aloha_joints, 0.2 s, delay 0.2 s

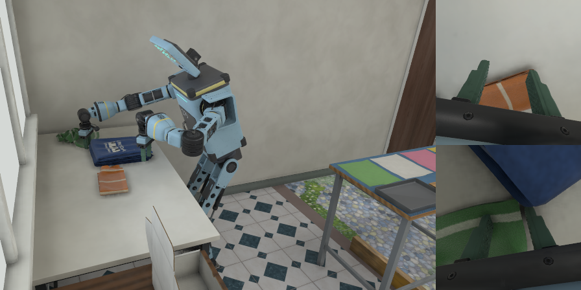R joints 86 24 -58 30 58 -83 33, 634 -390 815, -4 -5 -100, 51 86 -6, 44. L joints 97 51 -76 121 85 -97 29, 411 217 980, 0 -1 -100, 64 77 0, 50. Torso joints 459. Base. Camera 805 1793 1769, -41 -82 -40, -90 43 6
[1.690, 0.889, -1.329, 2.115, 1.479, -1.693, 0.511, 0.46, 1.499, 0.420, -1.018, 0.527, 1.012, -1.456, 0.580, 0.40, 0.459, 0.000, 0.000, 0.000]

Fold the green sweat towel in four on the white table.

[1.690, 0.887, -1.329, 2.112, 1.479, -1.694, 0.510, 0.46, 1.500, 0.404, -1.017, 0.491, 1.009, -1.438, 0.564, 0.40, 0.459, 0.000, 0.000, 0.000]
